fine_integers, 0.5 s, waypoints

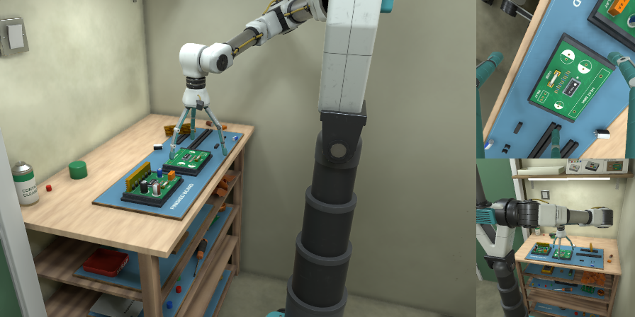R 440 -237 70, 1 0 -100, 100 0 1, 175, tips 0 -96 200, 83 48 200, -84 48 200. Base. Camera 17 828 567, 23 -88 -42, -96 -27 3
43980,-23720,6984,22228,22122,75,17490,0,-9638,19970,8326,4823,19999,-8357,4824,19980,0,0,0

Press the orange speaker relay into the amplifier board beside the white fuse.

44340,-29176,7023,16857,25203,295,14935,0,-7874,19892,6869,3989,19923,-6804,3975,19922,7,14,1
